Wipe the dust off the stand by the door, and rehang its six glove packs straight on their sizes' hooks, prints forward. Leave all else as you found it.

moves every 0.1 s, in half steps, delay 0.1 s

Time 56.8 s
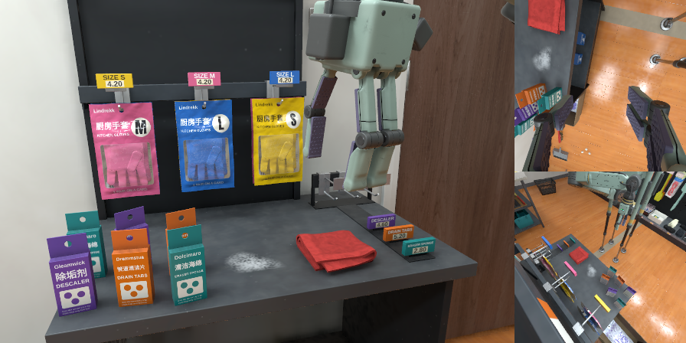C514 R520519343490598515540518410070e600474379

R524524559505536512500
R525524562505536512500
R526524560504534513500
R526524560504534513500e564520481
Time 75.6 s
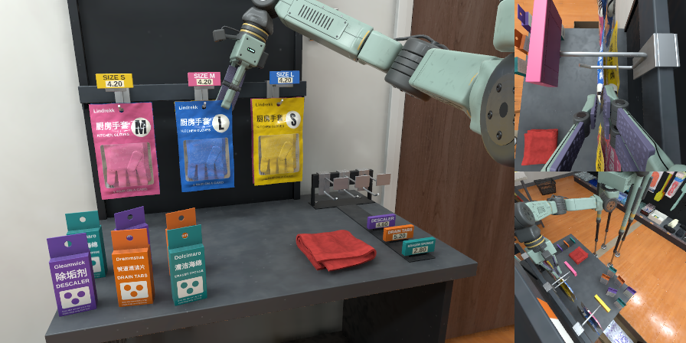C514 R482510460459591490477500597004e575495423

hold
hold
hold
hold
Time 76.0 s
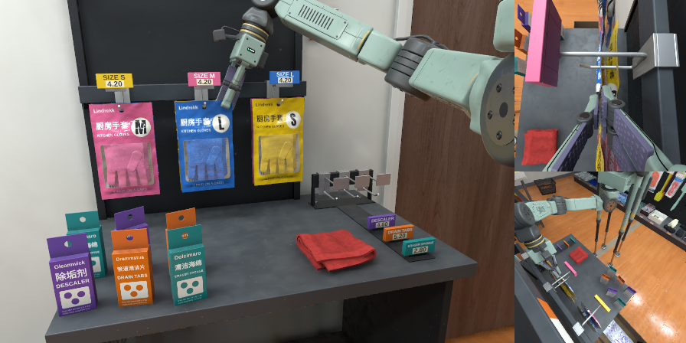C514 R482510460459591490477500597001e575495423

R501498498
R504496488
R506494479e519496498
R506492474
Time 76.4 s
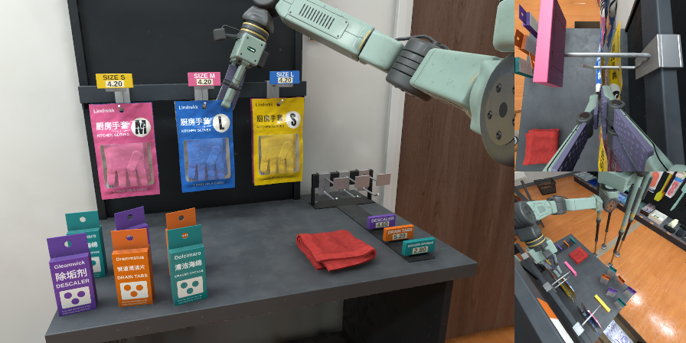C514 R482510458459591490477500597001e576495423

R506490474
R506490470
R511492461
R517496439
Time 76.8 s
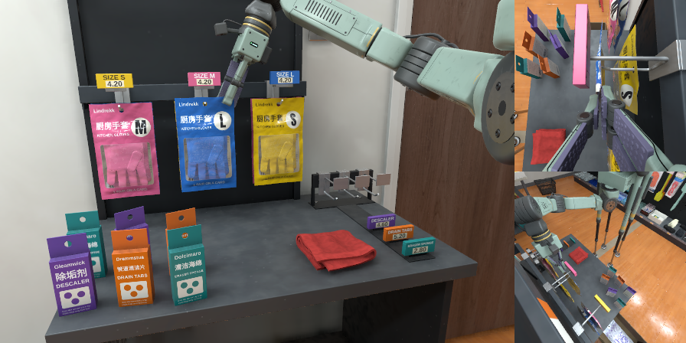C514 R484508451459591491477500597001e581495422

R515498420e538506495
R497498422
R469498437
R433500455
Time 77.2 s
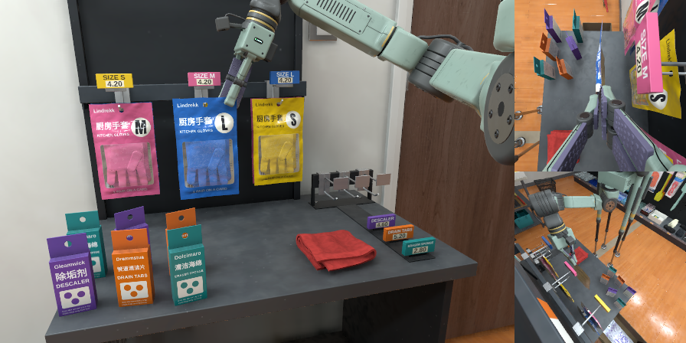C514 R485507437459591491477499597001e586496422

R408502469
R396500475e416480502
R396500475e416480498
R397498477e411482493
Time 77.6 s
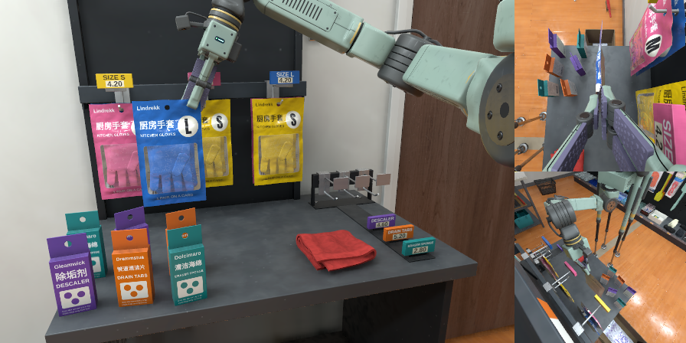C514 R465507430459591490477501597001e572493423

R401498484e411484489
R418500508e428486486
R440500535
R460498556
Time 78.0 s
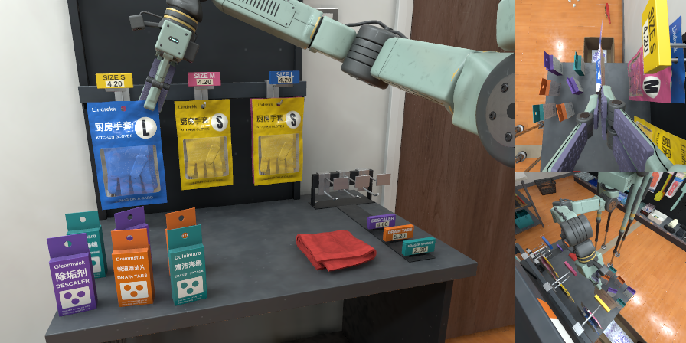C514 R446508429460591490477501597001e553490420

R474500561
R485500553502496501500
R491500536502494501500
R496500521
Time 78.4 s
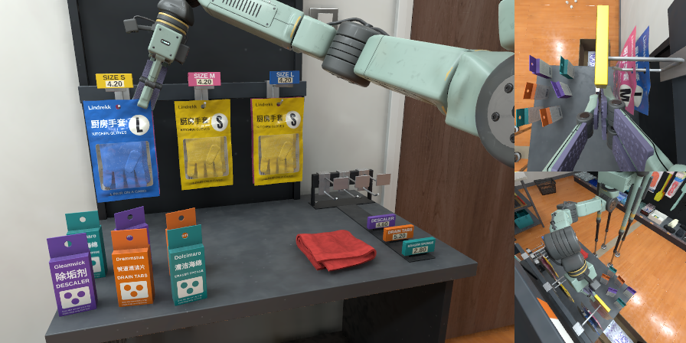C514 R440507440460591489474501597001e542488417

hold
hold
hold
R497500505
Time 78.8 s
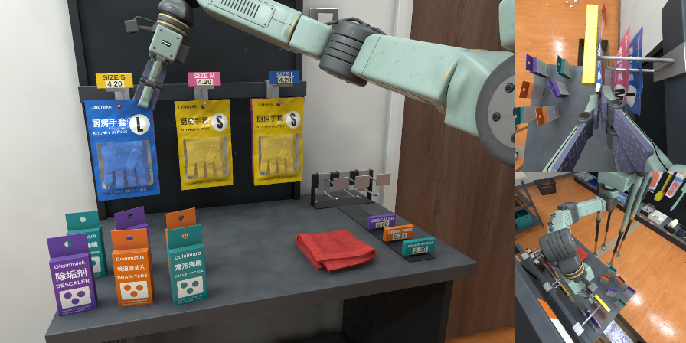C514 R440508441459591489474500597001e542488417

R495500513500502500500
R497502514
R498504513
R499506511500502500500
